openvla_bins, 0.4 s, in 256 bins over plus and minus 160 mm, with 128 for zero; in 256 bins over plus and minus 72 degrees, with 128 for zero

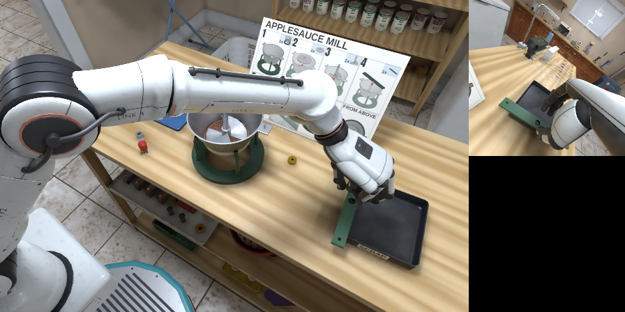R 289 77 724, 9 62 78, 89 31 -34, 36, tips 21 38 176, 33 95 178, 9 95 178, -14 60 82, -31 58 74. Base. Camera 729, -3 -61 -79

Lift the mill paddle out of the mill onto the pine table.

83 75 102 128 128 128 74 128 128 128 128 128 128 128 128 128 128 126 134 128 127 132 128 128 128
